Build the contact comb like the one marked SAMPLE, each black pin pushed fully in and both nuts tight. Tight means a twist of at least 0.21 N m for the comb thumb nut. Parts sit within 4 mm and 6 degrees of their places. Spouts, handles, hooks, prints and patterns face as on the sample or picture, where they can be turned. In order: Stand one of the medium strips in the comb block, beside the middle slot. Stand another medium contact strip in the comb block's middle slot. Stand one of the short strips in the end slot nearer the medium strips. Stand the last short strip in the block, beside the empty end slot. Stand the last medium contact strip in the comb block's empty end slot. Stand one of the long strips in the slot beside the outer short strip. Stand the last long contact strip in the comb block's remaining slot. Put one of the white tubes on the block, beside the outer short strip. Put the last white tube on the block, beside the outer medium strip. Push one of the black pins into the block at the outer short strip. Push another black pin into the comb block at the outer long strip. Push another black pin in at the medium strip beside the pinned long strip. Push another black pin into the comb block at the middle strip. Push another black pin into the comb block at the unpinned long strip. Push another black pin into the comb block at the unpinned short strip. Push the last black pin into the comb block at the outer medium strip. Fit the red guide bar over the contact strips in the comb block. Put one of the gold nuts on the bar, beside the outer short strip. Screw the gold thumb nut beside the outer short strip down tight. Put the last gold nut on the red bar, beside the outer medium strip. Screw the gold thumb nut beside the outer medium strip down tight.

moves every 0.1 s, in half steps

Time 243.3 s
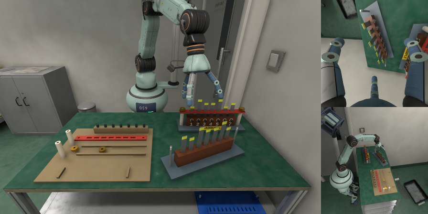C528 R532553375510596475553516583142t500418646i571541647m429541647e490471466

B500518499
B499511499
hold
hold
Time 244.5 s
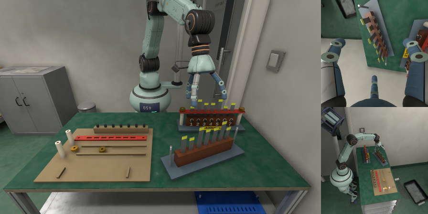C528 R533554375509597477555515582138t500422647i566538647m433538647e494471466

R444514493511506502500t500510500i490495500m509495500
R434516493511506502500t500507500i490494500m509495500
R426518494511506504500t500505500i490494500m509495500
R424518492511508506500t500505500i490494500m509495500
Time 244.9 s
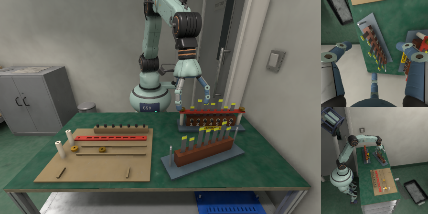C528 R519557373507599484558509581110t500435647i553531647m445531647e490472463

R424518492511508506500t500506500i490494500m509495500
R424518492511508506500t500507500i490494500m509495500
R422518493511508506500t500508500i490494500m509495500
R424518492511508506500t500509500i490494500m510494500
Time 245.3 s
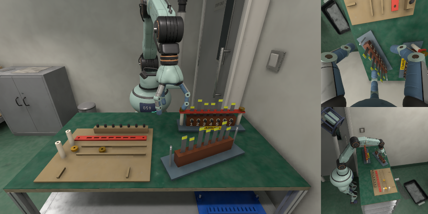C528 R504560372502600491562505578091t500441647i543525647m454526647e486475459

R424518492509508507500t500509500i490494500m510494500
R426518492509508505500t500508500i489494500m510494500
R424518494511510504500t500510500i489494500m511494500
R424518492509510505500t500512500i489494500m511494500
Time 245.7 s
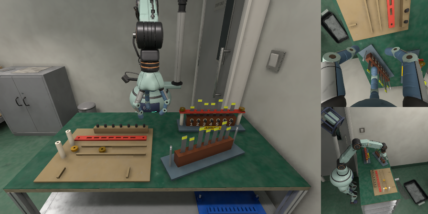C528 R487564371499600499567501574067t500452647i531518647m466520647e481478453

R424518492509510503500t500512500i495497500m511493500
R424518494507510503500t500512500i495497500m506497500
R424518494507510503500t500513500m505497500
R424518494506512501500t500502499i496497499m504498498
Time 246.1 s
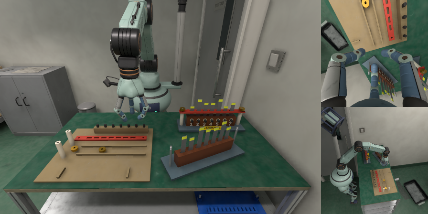C528 R468569369497600506573498568040t500469647i523513647m477513647e475482449

R422520495506514501500t500504498i492495497m509495497
R424518494504512501500t500502499i498499499m502499499
R424516492502512502500t500507499i496498498m505497498
R424518494502514500500t500508499i495497498m505497498
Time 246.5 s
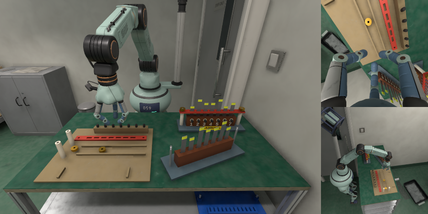C528 R454572368498599510579496562030t500472646i518510645m482510645e467487444

R424518494502514500500
R422518495500514500500t500498501i503502502m496502502
R424518494500512502500t500497502i507504503m493504503
R424518496500512502500
